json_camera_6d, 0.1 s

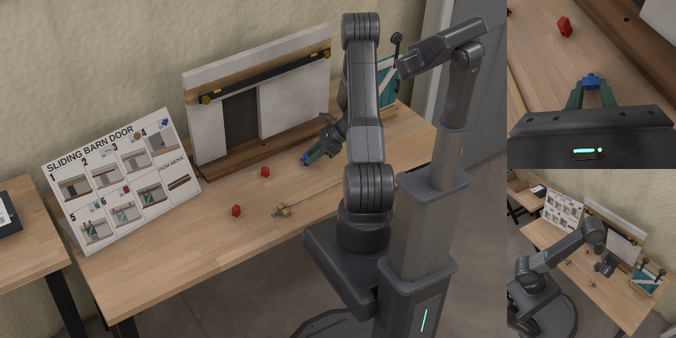R 186 -39 2113, -67 55 49, -1 -67 74, 27. Base. Camera 1430, -4 -74 -67
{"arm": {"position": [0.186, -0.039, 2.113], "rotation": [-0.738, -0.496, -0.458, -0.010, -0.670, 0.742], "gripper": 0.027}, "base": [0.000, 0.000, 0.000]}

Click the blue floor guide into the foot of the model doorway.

{"arm": {"position": [0.182, -0.047, 2.107], "rotation": [-0.754, -0.456, -0.473, -0.038, -0.689, 0.724], "gripper": 0.000}, "base": [0.000, 0.000, 0.000]}
